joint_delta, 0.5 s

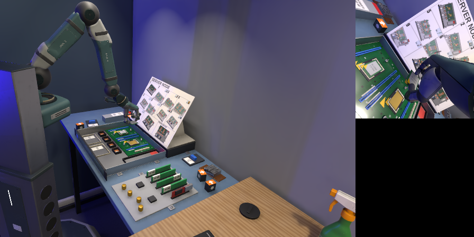R joints 42 34 136 -29 -19, 388 -291 959, -9 -19 -98, 89 -45 0, 19, tips 17 23 107, 17 69 108, 7 45 63. Torso joints 766. Base. Camera -730 -842 1548, 89 23 -40, 29 -95 9

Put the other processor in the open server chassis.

R501498503498500485t499506498i501493498m500500500 B550497438
